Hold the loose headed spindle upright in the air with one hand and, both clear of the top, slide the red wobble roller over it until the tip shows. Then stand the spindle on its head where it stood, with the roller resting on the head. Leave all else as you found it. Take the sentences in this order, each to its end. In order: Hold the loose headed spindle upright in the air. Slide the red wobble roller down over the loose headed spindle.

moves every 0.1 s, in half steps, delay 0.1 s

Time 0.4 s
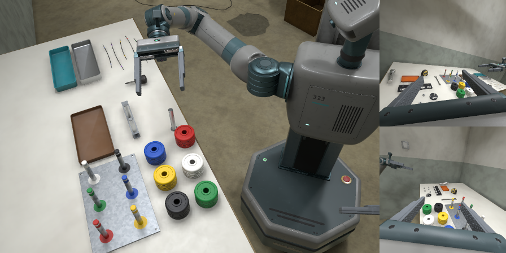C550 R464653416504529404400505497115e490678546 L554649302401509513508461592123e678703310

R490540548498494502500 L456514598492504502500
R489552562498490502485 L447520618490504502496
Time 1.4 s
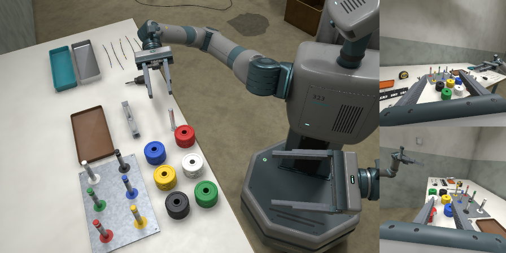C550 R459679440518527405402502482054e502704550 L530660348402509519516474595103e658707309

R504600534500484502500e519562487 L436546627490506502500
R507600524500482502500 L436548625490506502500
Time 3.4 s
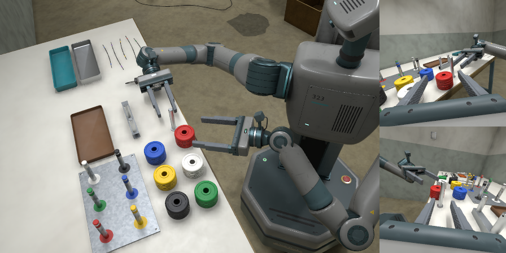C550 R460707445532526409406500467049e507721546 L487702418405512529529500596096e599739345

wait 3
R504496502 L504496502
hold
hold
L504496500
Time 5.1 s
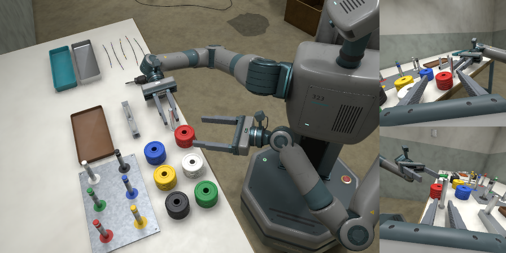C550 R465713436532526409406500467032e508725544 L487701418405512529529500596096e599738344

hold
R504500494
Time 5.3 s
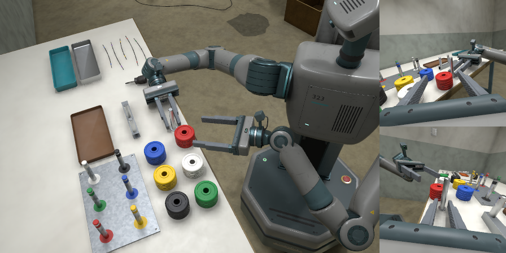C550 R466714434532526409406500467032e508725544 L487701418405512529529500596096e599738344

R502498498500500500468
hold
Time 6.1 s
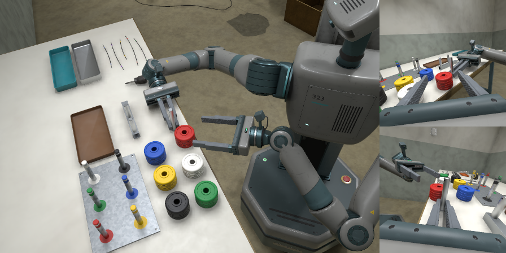C550 R466714434532526409406500467015e508725544 L487701418405512529529500596096e599738344

R504440500e482482501
R506422500
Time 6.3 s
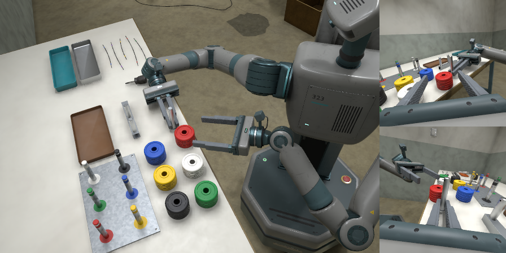C550 R466712434532526409406500467015e507724544 L487701418405512529529500596096e599738344

R506422500
R506438500
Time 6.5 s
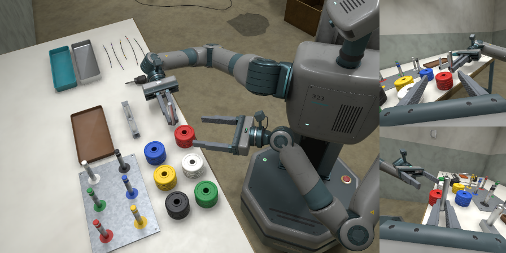C550 R466704434532527409406500467015e504720545 L487701418405512529529500596096e599738344

R506460498
R504478500
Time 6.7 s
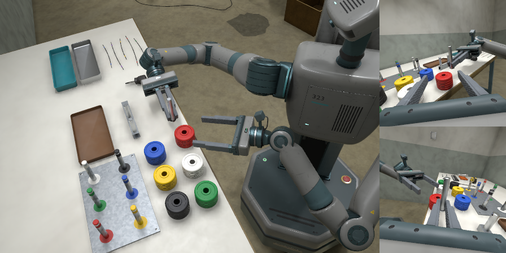C550 R466701433532527409406500467015e504719545 L487701418405512529529500596096e599738344

hold
hold
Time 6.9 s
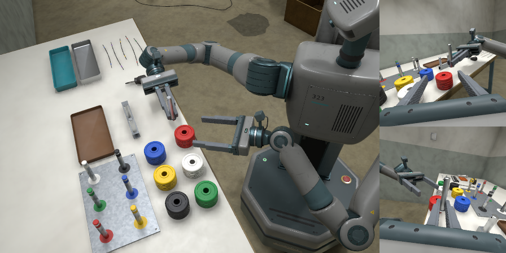C550 R467699433532526409406500467015e503718545 L487701418405512529529500596096e599738344

hold
hold
L496506504500500500497
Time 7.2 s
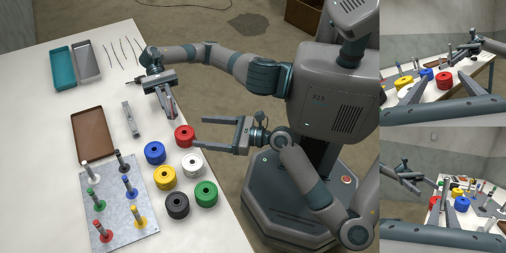C550 R467699433532526409406500467015e503718545 L487701418405512529529500596096e599738344

L488514507500500500494e496502506
L471532513
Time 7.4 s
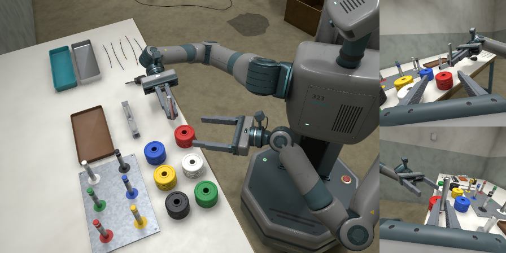C550 R467699433532526409406500467015e503718545 L487702418405512529529500596090e599739345

L457542516e488524534
L445542518e482530547
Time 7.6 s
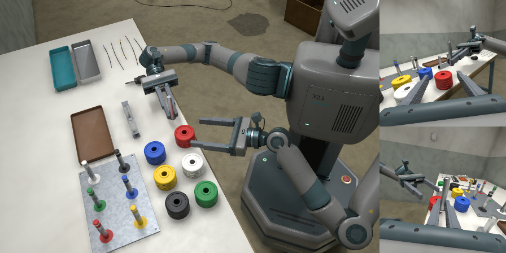C550 R467699433532526409406500467015e503718545 L483705419405512529529500596090e598740347

L443534519e476526551
L451520518e474516543
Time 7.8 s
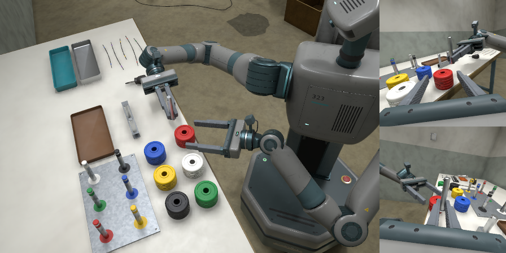C550 R467699433532526409406500467015e503718545 L478709421405512529529500596090e596742351

L463510514500500500497
L478502509500500500497
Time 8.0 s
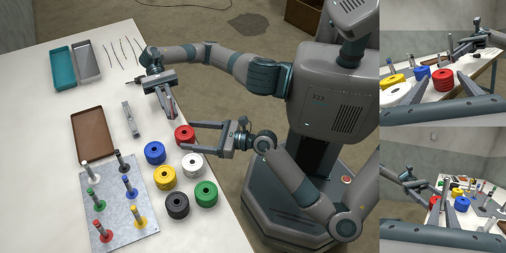C550 R467699433532526409406500467015e503718545 L475710422405512529529500596090e595743352

hold
hold
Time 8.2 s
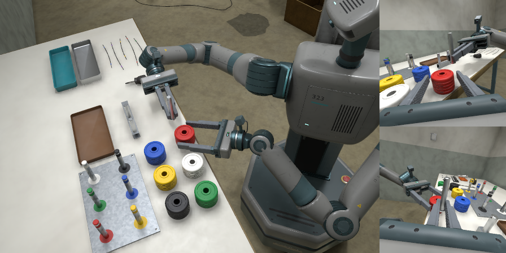C550 R467699433532526409406500467015e503718545 L473710422405512529529500596087e594743354

L502498500500500500460
L502498500500500500460
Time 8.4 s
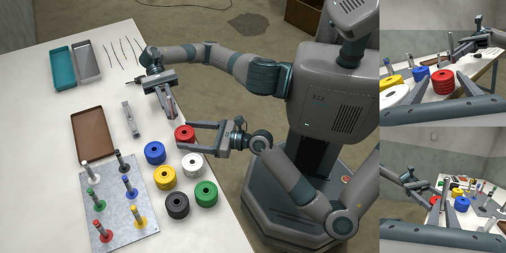C550 R467699433532526409406500467015e503718545 L473710422405512529529500596069e593743354

L502498502500500500490
L502498502500500500490
L502498502500500500490
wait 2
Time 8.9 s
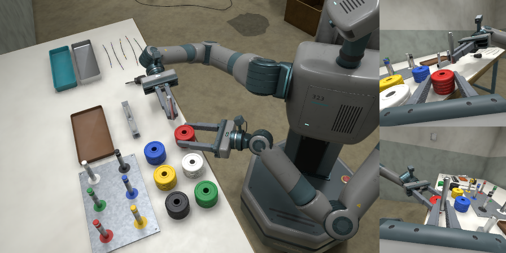C550 R467699433532526409406500467015e503718545 L473710422405512529529500596069e593743355

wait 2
L506488498
L508474494
L513448489500502502500
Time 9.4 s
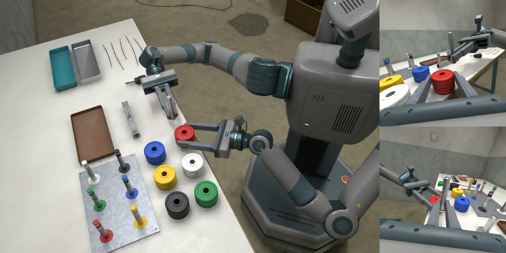C550 R467699433532526409406500467015e503718545 L473710422405512529529500596069e593743354

L515420485500504502500
L513394489500510502500e474414451
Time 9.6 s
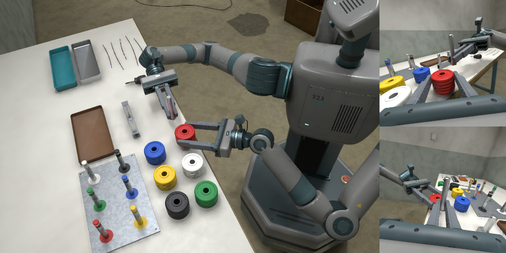C550 R467699433532526409406500467015e503718545 L474706421405512529529500596069e592740352

L510376496500518500500
L508366502500524500500
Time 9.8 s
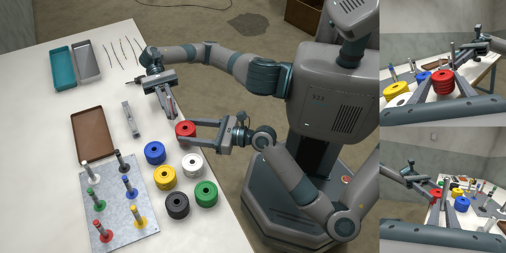C550 R467699433532526409406500467015e503718545 L475698420406512532532500595069e590731347

L508362506500526502500
L503360512500526502500
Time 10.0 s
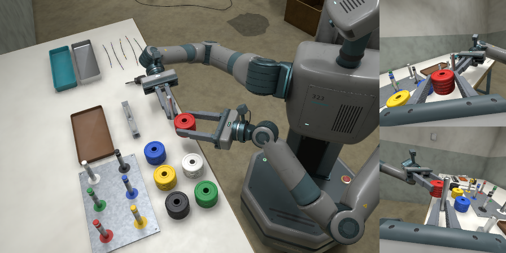C550 R467699433532526409406500467015e503718545 L475690420408513537537499593069e589726344

L499364522500526502500e472356463
L480386545500522502500e467344476
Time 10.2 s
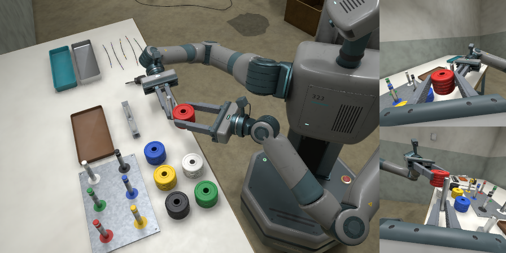C550 R467699433532526409406500467015e503718545 L475676421412512545545500589069e585709339

L461414564500516502500e460346498
L449452576e455380522
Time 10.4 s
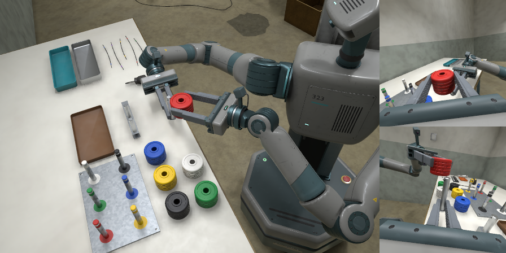C550 R467699433532526409406500467015e503718545 L474669423414513549550500587069e584703337

L447482574e459382530
Re498504498 L457504560e475386521
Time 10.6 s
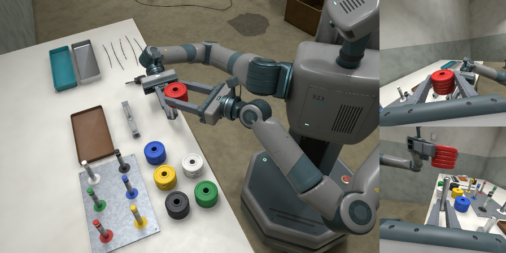C550 R467699433532526409406500467015e503718545 L469664431416512553553500585069e579687340

L472516541e490400510
L487520523e498432504
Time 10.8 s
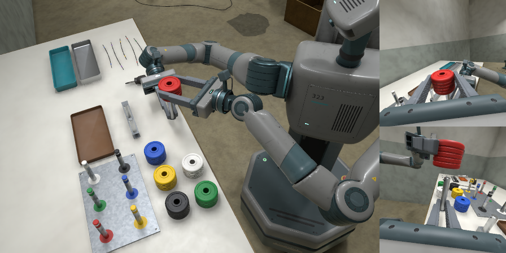C550 R467699433532526409406500467015e503718545 L465664435416512553553500585069e578678341

Le500462502
L500506504
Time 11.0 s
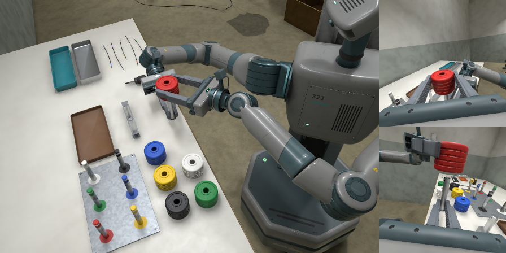C550 R467699433532526409406500467015e503718545 L464665437416512553553500585069e578675341

hold
hold
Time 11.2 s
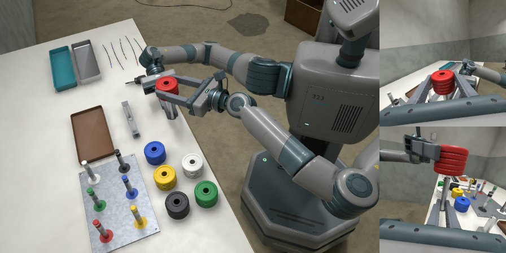C550 R467699433532526409406500467015e503718545 L463666437416512553553500585069e578673341

hold
L504502500
L504508500
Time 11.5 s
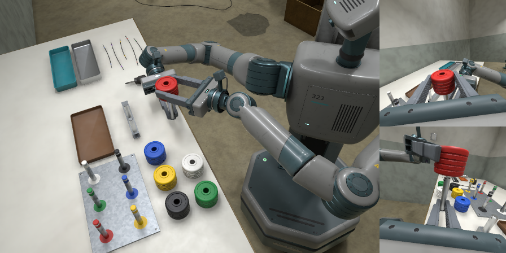C550 R467699433532526409406500467015e503718545 L463667437416512553553500585069e578673341

L504512500
L502516500
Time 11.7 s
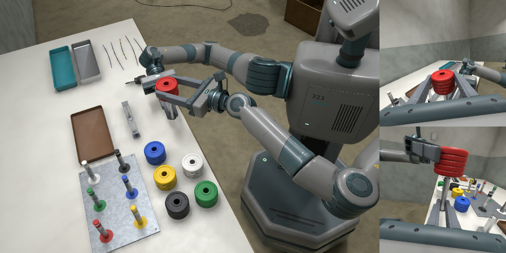C550 R467699433532526409406500467015e503718545 L464667437416512553553500585069e578674341

L502520502
L502526502
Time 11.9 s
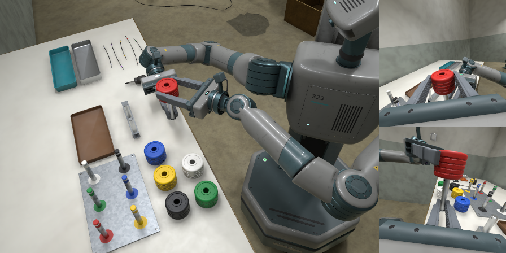C550 R467699433532526409406500467015e503718545 L463669437416512553553500585069e578676341

L504538502
L504548502
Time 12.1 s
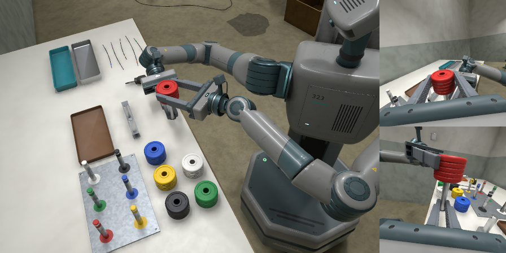C550 R467699433532526409406500467015e503718545 L463671437416512552553500585069e577679341

L504554500
L504556500
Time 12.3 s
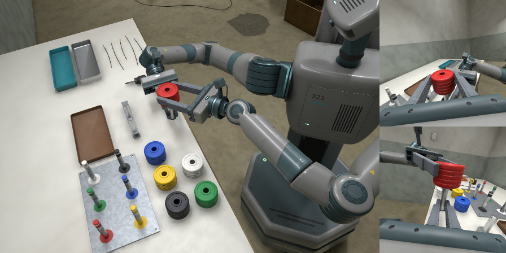C550 R467699433532526409406500467015e503718545 L463676437416512552553500585069e578684341

L504550502
L504538502
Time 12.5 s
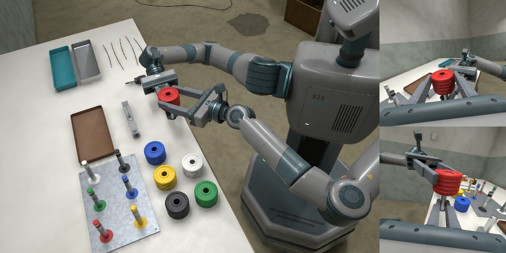C550 R467699433532526409406500467015e503718545 L463680437416512552553500585069e578689341

L502522502
hold
